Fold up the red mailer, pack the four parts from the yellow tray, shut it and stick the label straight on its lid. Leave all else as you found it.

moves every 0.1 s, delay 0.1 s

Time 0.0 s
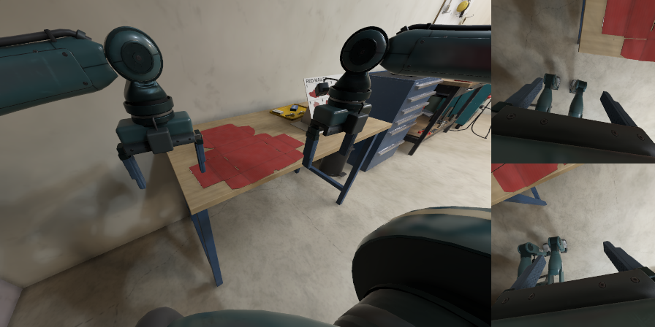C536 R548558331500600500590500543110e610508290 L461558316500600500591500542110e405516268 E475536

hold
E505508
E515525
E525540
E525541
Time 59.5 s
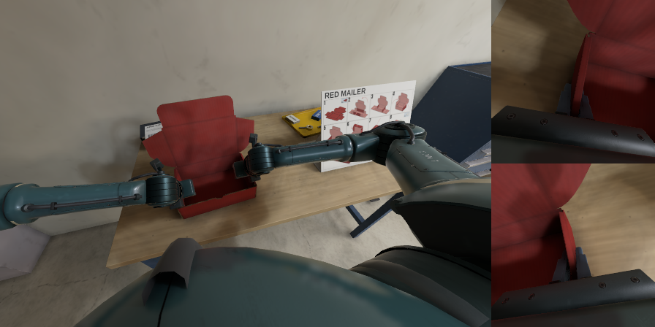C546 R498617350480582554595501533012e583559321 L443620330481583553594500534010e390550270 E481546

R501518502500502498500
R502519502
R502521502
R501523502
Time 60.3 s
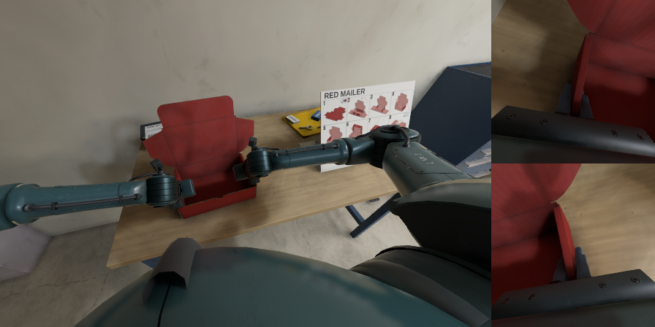C546 R498621351482583553595501531011e582561322 L443620331481583553594500534010e390550271 E481546

hold
hold
hold
R500511503 L500503500
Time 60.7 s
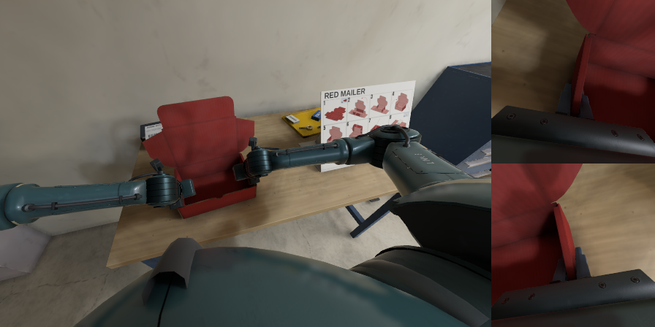C546 R498621350482583552595501531011e582561322 L443620330481583553594500534010e390550271 E481546

R500503502504500500515 L500500500501501501516
R500501502
L500500500
hold
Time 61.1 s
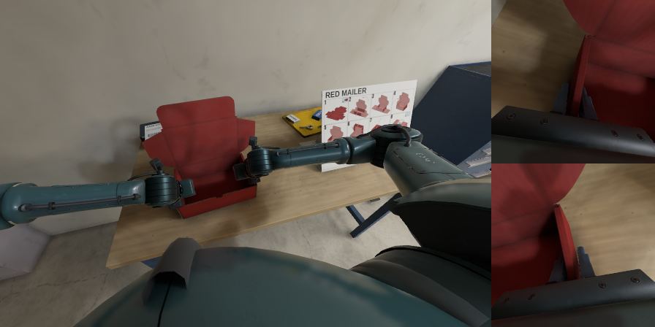C546 R499620350482583553595501531024e583561321 L444619330481583553594500533024e390549270 E481546

R500502500e499497501 L500500499
R502491493 L503490492
R505477484 L505476484
R508461476 L508461477
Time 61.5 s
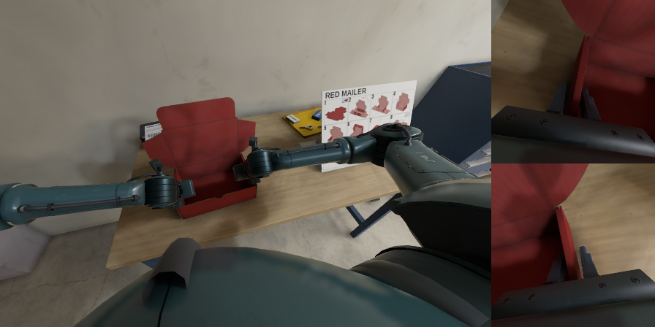C546 R499619348482582554595500531026e583560321 L444618328481582554594500533026e389549269 E481546

R513454472500500500503 L507457471500499500500e494477496
R528459478497500499500 L492470465495499498500e482479482
R545468488494500498503 L473487460490500497503e470485464
R555475495493500497500 L460500459487500495500e464492449
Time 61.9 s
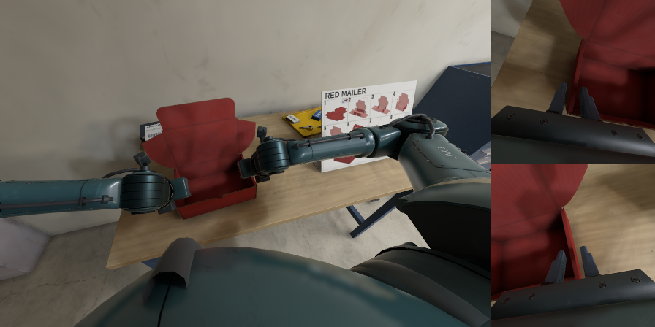C546 R506602338482583553595500532029e590553319 L445602316482583552594500533026e385541266 E481546

R559479499492499497500 L456507460485500495500
R561481500492499497500 L454510460485500495500
R561482500492500497505 L454510460485500495500
R560482499492500497500 L454509460485500495500
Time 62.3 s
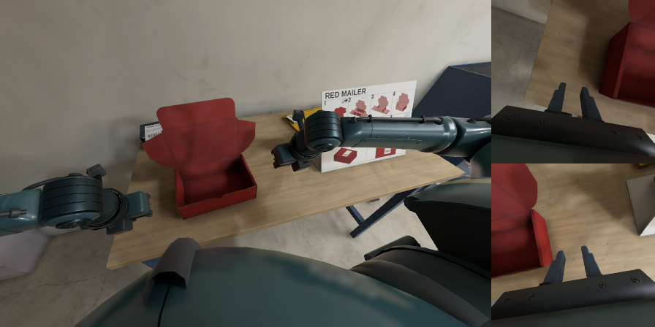C546 R530593337485589544595500532032e612543301 L427604299488593534594500533029e371538241 E481546

R560482500492500497500 L455509460485500495500
R561482500493499497500 L454509460485500495500
R561483499493499497505 L455508462486500496500
R561483499493499497500e511497461 L464507468488500497500
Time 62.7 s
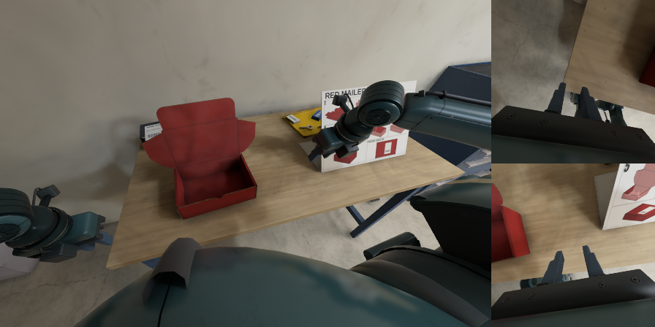C546 R559584337489594533594500533041e627537274 L405608280497599511594500533029e366539210 E481546

R560483499493500497500e507501468 L474505477491501497500
R560484498493500498500e504502475 L486503488
R560483497493499498505
R560484497493499497500
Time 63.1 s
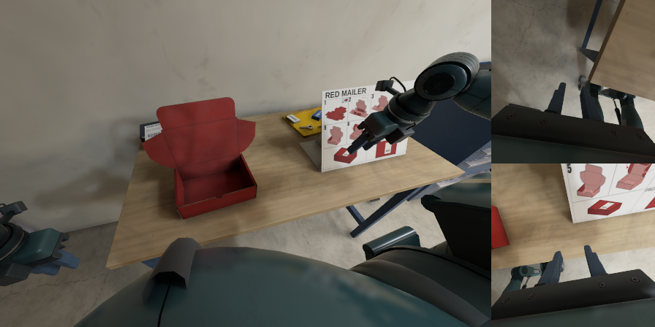C546 R581577337492597524594500533042e629537264 L396610272501600501595499532029e367539203 E481546

R560484496493499497500
R560484495494500497500
R560484495494500497504
R560484494494500497500e500500503
